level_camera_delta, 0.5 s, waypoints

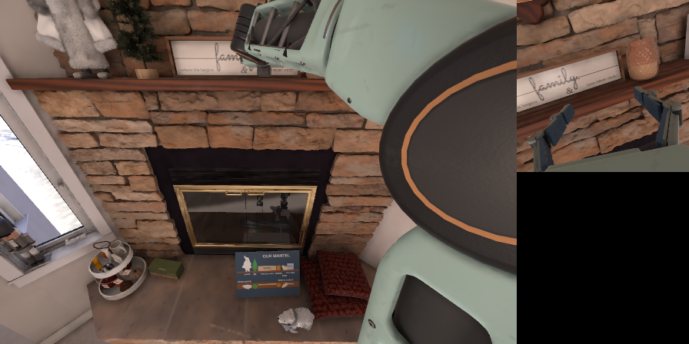R 45 -19 659, 20 11 97, 98 0 -20, 126. Base. Head 0 31. Camera 1291, 0 51 86, 100 0 0

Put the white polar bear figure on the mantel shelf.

R502500500500500500500 B492537503
